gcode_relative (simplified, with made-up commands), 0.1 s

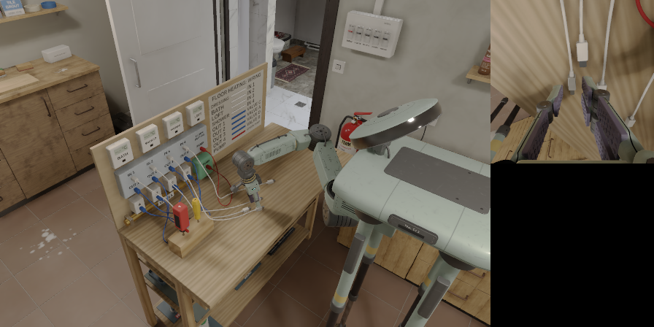R 589 29 862, -12 -22 -97, 87 -50 0, 27. Base. Camera -51 908 1919, 49 -62 -62, -78 -63 1

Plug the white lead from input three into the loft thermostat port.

G91 G1 X-0.4 Y-0.2 Z-5.5 A0.0 B0.2 C0.5 S27.4
